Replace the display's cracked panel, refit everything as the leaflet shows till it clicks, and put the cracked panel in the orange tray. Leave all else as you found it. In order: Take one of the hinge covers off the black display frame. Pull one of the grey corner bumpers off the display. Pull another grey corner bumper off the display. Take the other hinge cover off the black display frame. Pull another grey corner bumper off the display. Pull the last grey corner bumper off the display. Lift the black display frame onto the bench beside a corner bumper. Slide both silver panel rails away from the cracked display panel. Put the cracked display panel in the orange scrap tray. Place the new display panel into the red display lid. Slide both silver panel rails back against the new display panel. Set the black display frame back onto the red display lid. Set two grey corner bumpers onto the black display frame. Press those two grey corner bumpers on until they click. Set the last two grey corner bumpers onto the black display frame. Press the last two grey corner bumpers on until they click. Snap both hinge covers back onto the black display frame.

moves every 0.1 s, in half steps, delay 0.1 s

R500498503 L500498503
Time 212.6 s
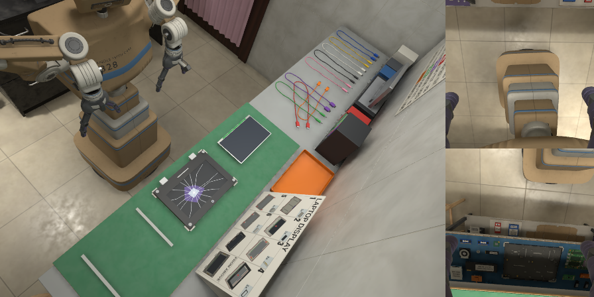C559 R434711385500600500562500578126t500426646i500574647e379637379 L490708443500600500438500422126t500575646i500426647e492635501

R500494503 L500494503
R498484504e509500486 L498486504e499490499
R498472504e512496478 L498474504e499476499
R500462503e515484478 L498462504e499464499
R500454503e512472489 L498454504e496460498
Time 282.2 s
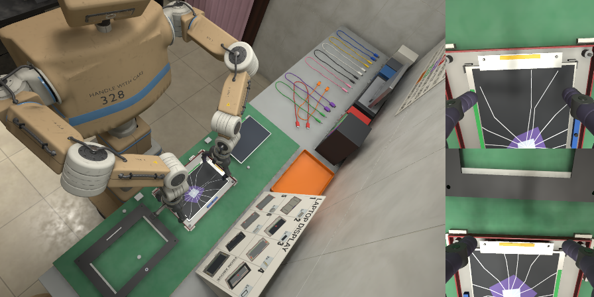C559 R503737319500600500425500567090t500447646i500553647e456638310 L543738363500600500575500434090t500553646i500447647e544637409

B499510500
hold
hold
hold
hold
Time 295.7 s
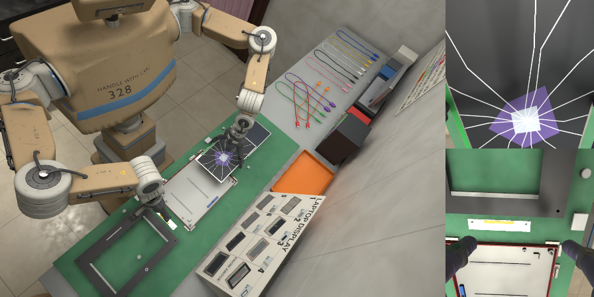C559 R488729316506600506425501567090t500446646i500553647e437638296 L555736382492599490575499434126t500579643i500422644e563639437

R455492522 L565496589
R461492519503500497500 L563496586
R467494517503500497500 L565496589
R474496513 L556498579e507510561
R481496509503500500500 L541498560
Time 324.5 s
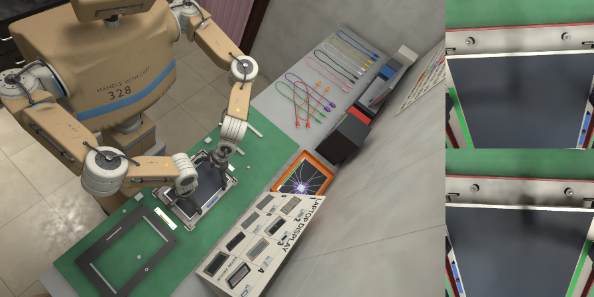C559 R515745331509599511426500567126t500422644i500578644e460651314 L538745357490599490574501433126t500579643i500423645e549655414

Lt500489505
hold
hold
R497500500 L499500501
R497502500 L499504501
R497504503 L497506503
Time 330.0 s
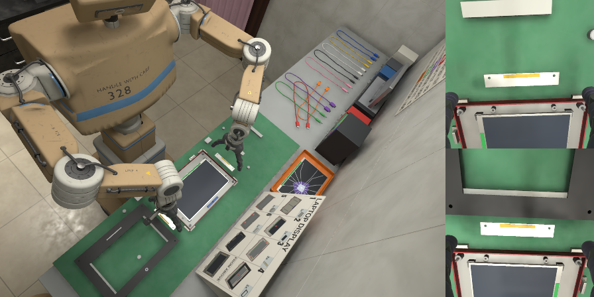C559 R498737313500600500425500567126t500425646i500574646e450643304 L554737376500600499575500434126t500575646i500426647e558645425

R499502501t500512500i500487501 L499502501t500488500i500512500
R499508501 L499508501
R499512501t500510499i500489500 L497512503t500489499i500511499
R499514501t500507499i500491499 L498514504t500493499i500510499
R499514501t500506499i500491499 L500516503t500494500i500509500
R499514501t500506500i500497500 L500514503t500494500i500505500
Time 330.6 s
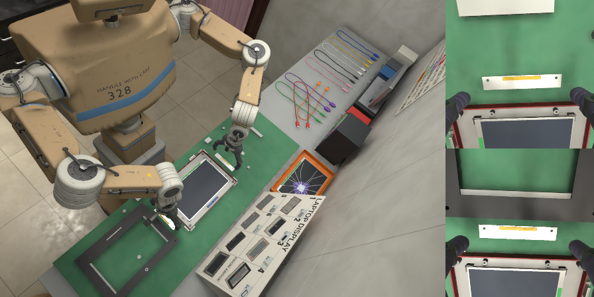C559 R498740313500600500425500567104t500439646i500560647e451645304 L554740376500600500575500434104t500561646i500440647e558647425

R499514501t500502501i500499500 L497512503t500499501
R499512501t500499501i500493500 L497512503500500500500t500501501i500508501
R497510503t500501500i500497500 L499512501t500499500i500502500
R497510503i500500499 L499510501i500500499
R499508501t500505500i500495500 L497506503t500496500i500504500
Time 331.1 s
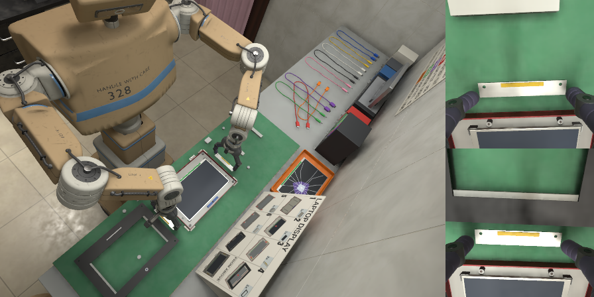C559 R498744313500600500425500567092t500443647i500551647e451648305 L554745376500600500575500434091t500557647i500449647e557650424

R499506501t500502500i500501500 L497504503t500498500i500499500
R497504503 L499504501
R497504503 L499504501i500497500
R497504500 L497504503
R497502500 L497506503
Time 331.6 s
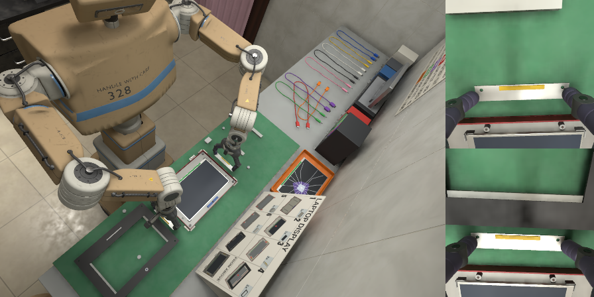C559 R498747313500600500425500567089t500446646i500552647e452649305 L554747376500600500575500434088t500553646i500448647e557651424

hold
R497502503 Li500498500
Lt500500499
Rt500500499
Rt500504499i500494500 Lt500495500i500505501
Rt500504500 Li500506500
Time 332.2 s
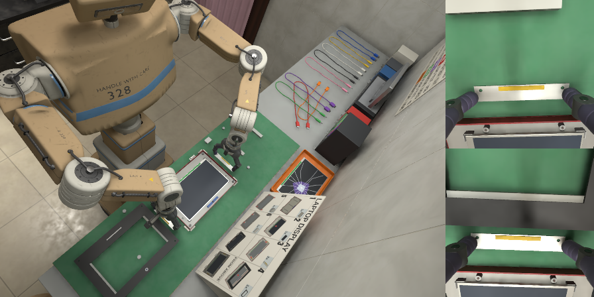C559 R498747313500600500425500567089t500447646i500553646e452649305 L554747376500600500575500434089t500553645i500448646e557651424

Rt500505500
Ri500494501 Lt500496500i500506500
Ri500494501 Li500507501
Rt500497501
Lt500499500i500506501
Rt500497500 Lt500496501i500512501
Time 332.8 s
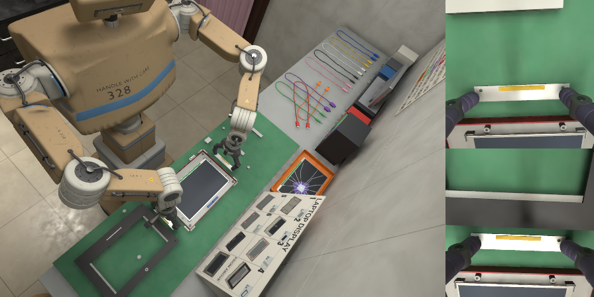C559 R498747313499600500425499567084t500451646i500551646e452649305 L554747376500600500575500434084t500550646i500449646e557651424

R499502499 Lt500494501i500514501
Rt500501500i500498500
Rt500505500i500493500 Lt500494500i500512500
Rt500508500i500488500
R497500500 L500502503i500513500
R497486500t500507500i500488500 L500490503
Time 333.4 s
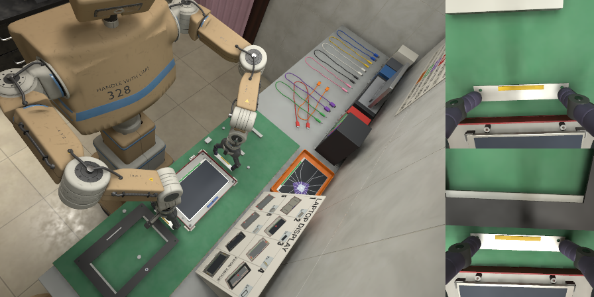C559 R498747313500600500425499567081t500451646i500549646e452649305 L554747376500600500575500434081t500549646i500451646e557651424

R501470504 L496474498
R519462526t500508500 L477464481t500492500
R533468545 L461466463
R535486544 L461484460
R531500537 L469500466
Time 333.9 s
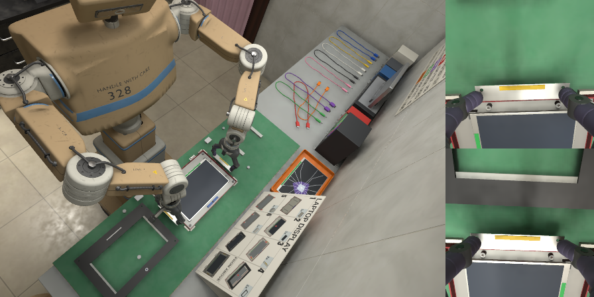C559 R502741317500600500425500567080t500451646i500548646e455646308 L550741372500600500575500434080t500550646i500453647e555648421

R516504521 L482504481500498500500
L492500494
hold
hold
hold
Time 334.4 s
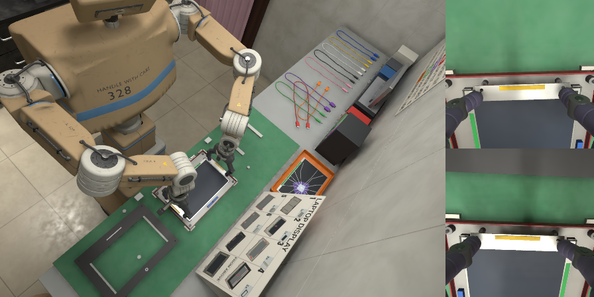C559 R506741322500600500425500567080t500451646i500548646e459647312 L546742367500600500575500434080t500550646i500453647e551649416

hold
hold
L500498503
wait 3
R497506503 L497504503
R496514504 L497512503
R497514503 L497514503
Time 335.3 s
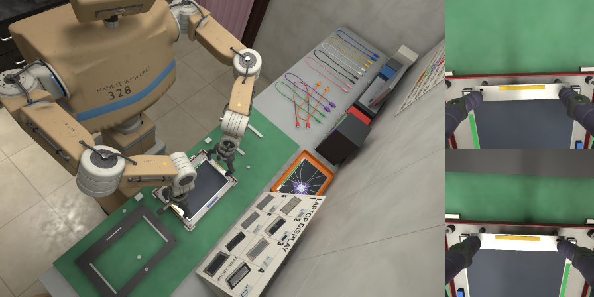C559 R506742322500600500425500567080t500451646i500548646e459648312 L547742367500600500575500434080t500550646i500453647e551649416

R499508501 L497508503
L497504503
hold
R497498503
hold
Rt500506500i500492500 Lt500494500i500508500
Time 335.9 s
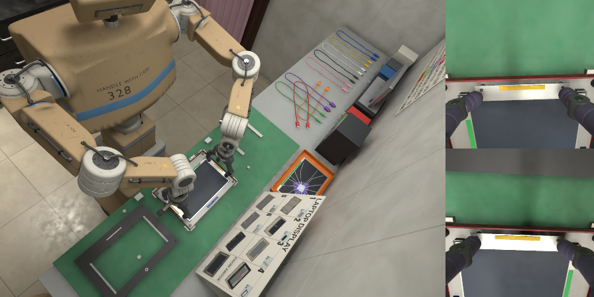C559 R506745322500600500425500567080t500450646i500548646e459649313 L546745367500600500575500434080t500550646i500453646e550651415

Rt500502500i500497500 Lt500498500i500503500
R499500501t500499500i500501500 L497502503t500501500i500499500
Rt500497500i500504500 Lt500504500i500497500
R497498503t500495500i500505500 L497500503t500505500i500495500
R497496503 L499498501
R497494500t500497500i500504500 L500496503t500503500i500495500
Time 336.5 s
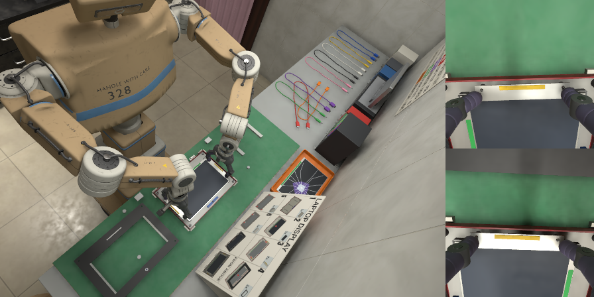C559 R506745322500600500425500567087t500447646i500551646e460649313 L546745367500600500575500434085t500553646i500451646e550651415

R497484500t500498500 L498486504t500502500i500496500
R497474503t500499500 L497474503t500502500i500499500
R497470503t500501500e501480501 L497470503t500499500i500499500
R496474501e501482501 L497472503
R497484500e504490502
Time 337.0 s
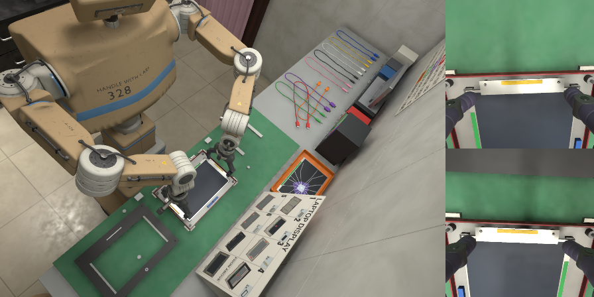C559 R506740322500600500425500567091t500446646i500553646e459646312 L547740367500600500575500434091t500555646i500447646e551648416

R499492501 L499494501
hold
hold
R493498498500518500500t500506500i500493500 L493496498500484500500t500494500i500507500e493498490
R488498492500538500500t500512497i500487496 L487496495500464500500t500488497i500513496e489492485
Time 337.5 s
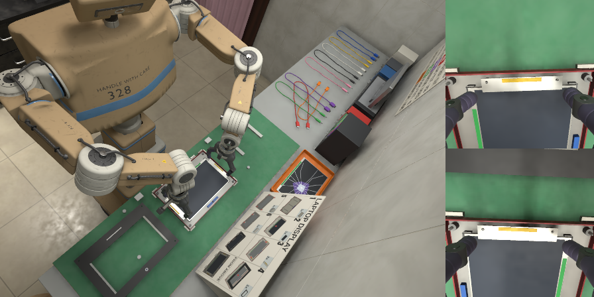C559 R506739322500600500427500568090t500446646i500553646e459645312 L546739367500600500576500435090t500554646i500447646e551647416

R481498488500552500500t500511496i500487494 L486496491500448500500t500489496i500513494
R479496486500562500500t500507496i500486487 L484498488500438500500t500492496i500514487e485506481
R478498485500566500500t500505495i500488488e485504484 L481498488500434500500t500495495i500512488e482504481
R480498483500568500500t500510491i500489491e485498487 L481496488500432500500t500490491i500511491e482508484
R481496485500566500500t500511489i500490496e485500487 L481496488500434500500t500489489i500510496e481504479
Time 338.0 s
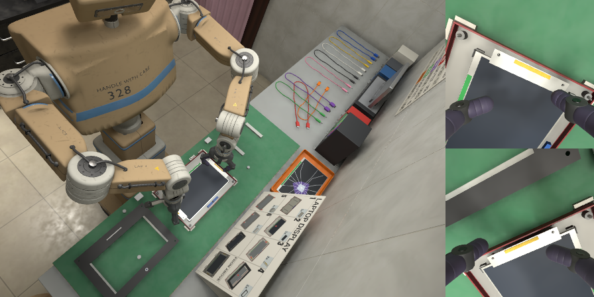C559 R502739318500600500472500596054t500461640i500532633e455646308 L543739363500600500599500483054t500539640i500468633e548647413

R479496486500568500500t500509491i500492498e485498487 L482498489500432500500t500491491i500508498e481502482
R479498486500566500500e485500487 L482496489499434499500e482498484
R480498483500568500500t500503499e484506485 L482498489500432500500t500497499e481506482
R479496486501566499500t500503500i500499500e485502487 L482496489500434500500t500497500i500501500e482506484
R481498488501564501500t500504500e488498490 L482498489500436500500t500496500e478504485
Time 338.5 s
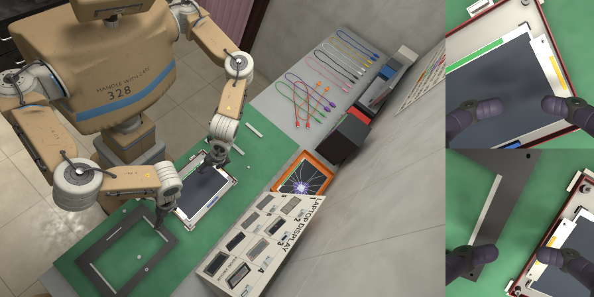C559 R497739313500600500535500594034t500472630i500523630e450646303 L538739359500600500589500546034t500528630i500477630e544647409

R485496489500554500500t500496502i500498500e492500491 L486498491500446500500t500504502i500502500
R489496494500538500500t500503500i500499500 L490498495500462500500t500497500i500500501
R493496498500522500500 L494496500499478499500i500500501
R496498501i500501500 Li500499500
hold
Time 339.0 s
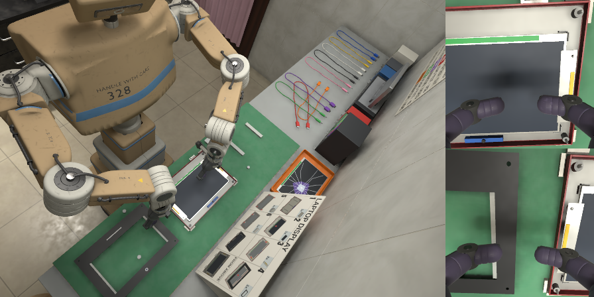C559 R494739311500600500567500574029t500476630i500522630e446646300 L535739357501600500566500575030t500524630i500478631e541648406

L498498504
B500499500
B500493500
B500482500
B500471500
B500460499
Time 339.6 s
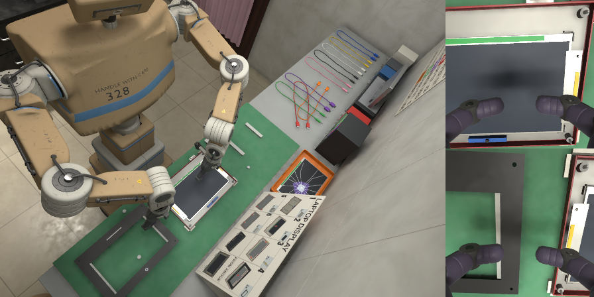C559 R492738309500600500567500575029t500477630i500523630e444646298 L534739355500600500566500575029t500523630i500477631e538648404

B500450499
B500442500
B500437500
B500436499
B500437499
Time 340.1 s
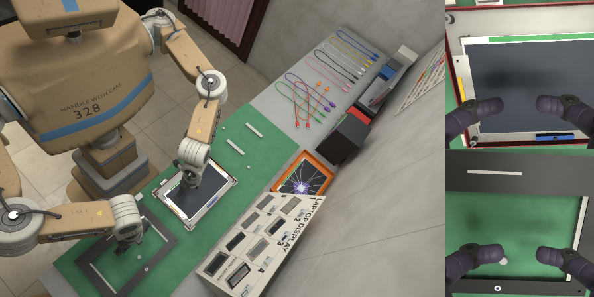C559 R470739284500600500567500574029t500477630i500523630e420646272 L512739331501600500567500575029t500523630i500477631e515648378

B500440499
B500447499
B500454500
B500466500
B500478499
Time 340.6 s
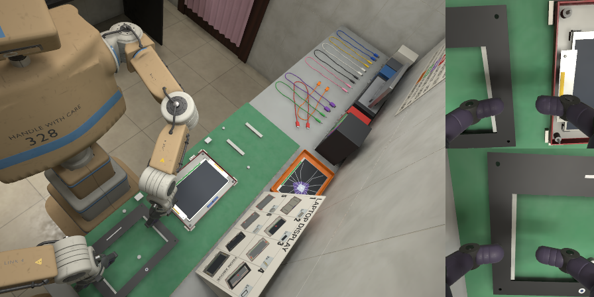C559 R452739264501600500567499574029t500477630i500523630e405646254 L494739310501600500567499574029t500523630i500477631e500648360

B500490500
hold
hold
hold
hold
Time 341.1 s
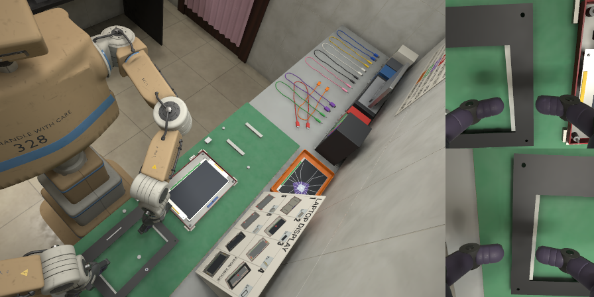C559 R449739260500600500567500574029t500477630i500523630e401646250 L491739307500600500567500575029t500523630i500477631e496648356

hold
hold
hold
R501514507 L504514507
R502532509 L507532510
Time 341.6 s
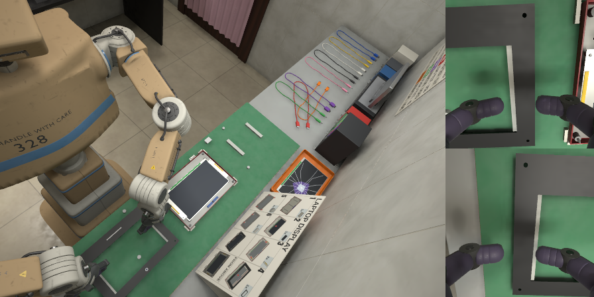C559 R448739260500600500567500574029t500477630i500523630e401646250 L490739306501600500567500574029t500523630i500477631e496648355

R504538507 L505538509
R501532504 L503532506
R498524504 L501524504
R498518504 L498518504
L498508504
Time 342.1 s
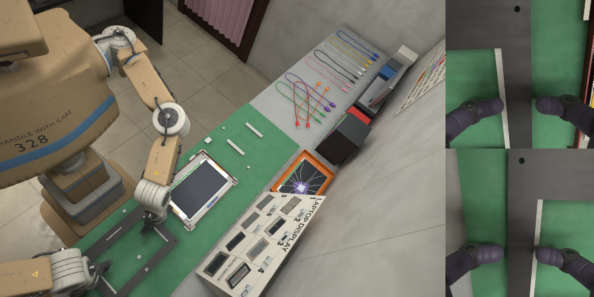C559 R449748261500600500567500574029t500477630i500523630e403652251 L492748307500600500567499574029t500523630i500477631e495654356

hold
R499498501 L498498504500498500500
Li500500501
hold
Rt500504500i500496501 Lt500496500i500504501
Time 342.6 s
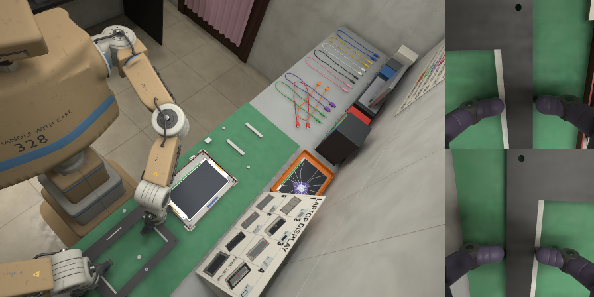C559 R449749261500600500567500574029t500477630i500522630e403653252 L491749307501600500566500575029t500523630i500478630e495655355

hold
Ri500496501 Lt500496500i500505501
Rt500503500i500495500 Lt500497500i500505500
Rt500503500i500499500 Lt500501500i500500501
Rt500498500 Lt500500499i500503499
Rt500500499i500496498 Lt500499498i500505497
Rt500501498i500494497
Ri500494498 Lt500497499i500506498
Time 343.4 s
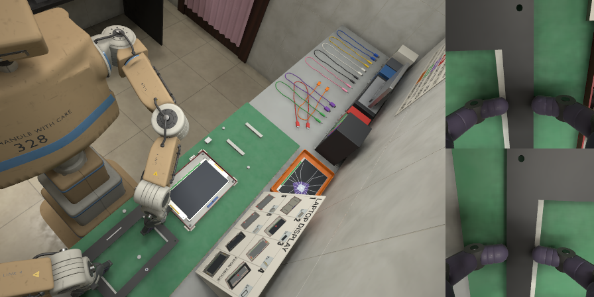C559 R449749261500600500567500574022t500481630i500519630e403653252 L491749307500600500566500575021t500519629i500482630e495655355

R497498503t500502499i500494498
R497496503
R497488503 L501488504i500507498
R499476501t500503499i500493498 L501478504t500497498i500508497
R499468501t500504499i500492497 L500470506
R499466501 L500466506
R497476503t500503498i500491496 L500478506
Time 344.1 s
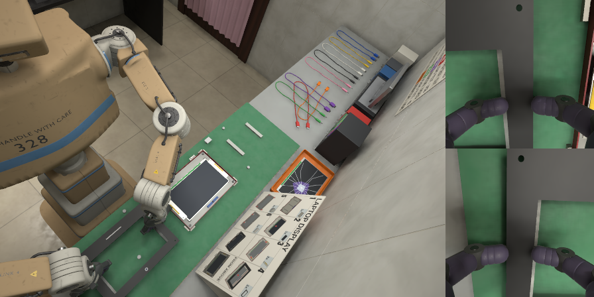C559 R449745261500600500567500574021t500481630i500519631e402651251 L491745307501600500566500575021t500519630i500481631e496653356

L500490503
hold
hold
hold
B500506500
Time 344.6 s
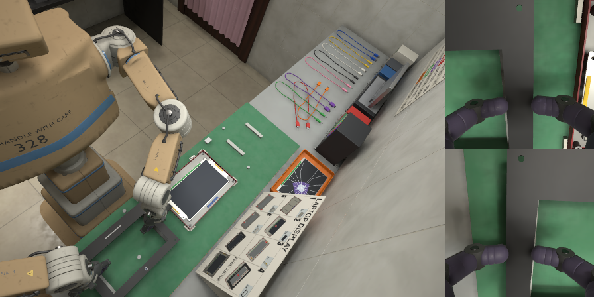C559 R449743261500600500567500574021t500481630i500519631e402649251 L491743307500600500566500575021t500519630i500481631e496651356

B500517500
B500530499
B500541499
B500550500
B500556500
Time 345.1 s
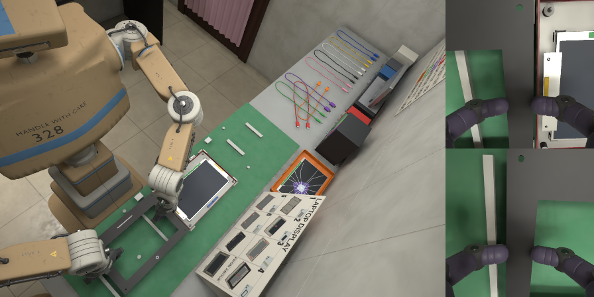C559 R459743272500600500567500574021t500481630i500518631e410649260 L501743318500600500566500575021t500519630i500481631e505651366

B500561499
B500564499
B500563500
B500561500
B500553500
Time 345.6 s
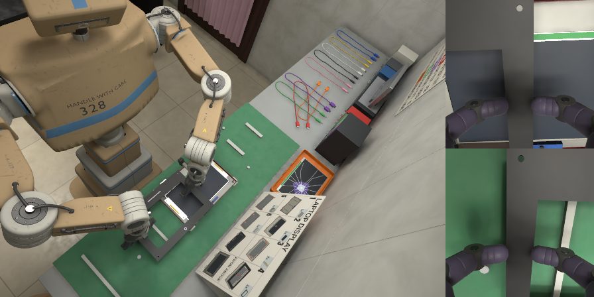C559 R481743297500600500567500574021t500481630i500519631e432649284 L523743343500600500566500575021t500519630i500481631e526651389

B500544500
R493498495 B500535500
B500523500
hold
hold
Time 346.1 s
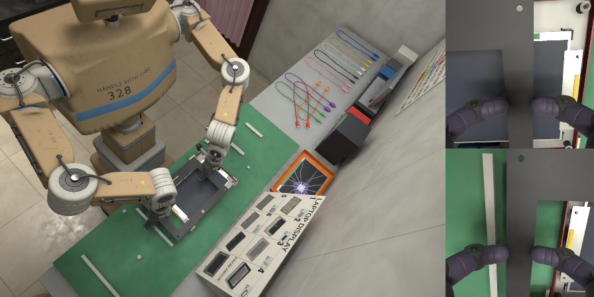C559 R494743311500600500567500574021t500481630i500518631e446649300 L537743357500600500566500575021t500519630i500481631e541651405

hold
hold
hold
R513498520 L513498520
R525498534 L525498537
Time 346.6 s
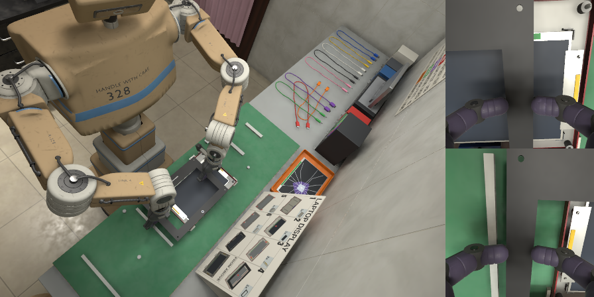C559 R495743312500600500567500574021t500481630i500518631e448650302 L537743358501600500566499575021t500519630i500482631e542651407

R536498546 L536500548
R542500551 L541502554
R535506544 L535506547
R521508529 L523508531
R508506515 L509504516
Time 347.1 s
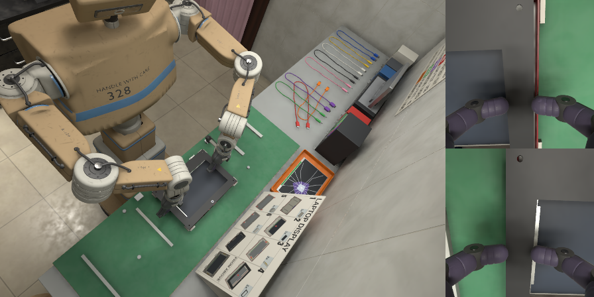C559 R504744322500600500567500574021t500481630i500518631e456651309 L546744368501600500566500575021t500519629i500482631e551651415

hold
hold
hold
R497504500 L499506501
R497512500 L499514501
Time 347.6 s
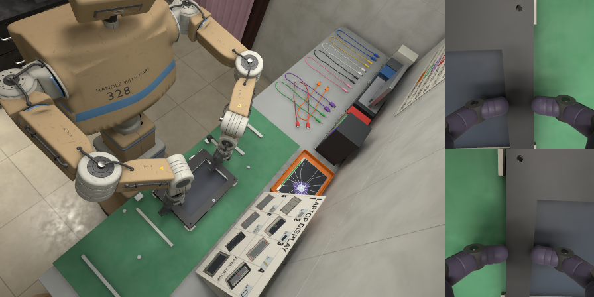C559 R504745323500600500567500574021t500481630i500518631e457652311 L546745369501600500566500575021t500519629i500482631e553652417

R497512500 L499512501
R496508501 L497508503
R496502501 L497504503
hold
hold
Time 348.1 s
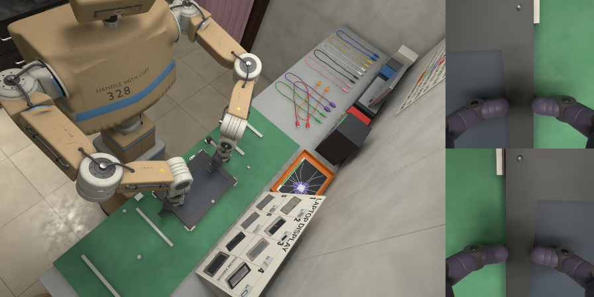C559 R504748323500600500567500574021t500481630i500518631e457654311 L546748369500600500566500575021t500519629i500482630e552654416

R497498500t500502500i500495498 Lt500498499i500504498
R497500500t500501500i500499500 L499500501t500500501i500501500
Rt500498500i500502500 Lt500502500i500498500
R497498500t500495500i500505500 L500498503t500505500i500495500
R499496501t500494500i500507500 L500496503t500506500i500493501
R499490501i500507500 L499492501i500493500
R496470498i500503500 L497476503i500497500
R489454488499498499500t500499500e491462487 L503462503
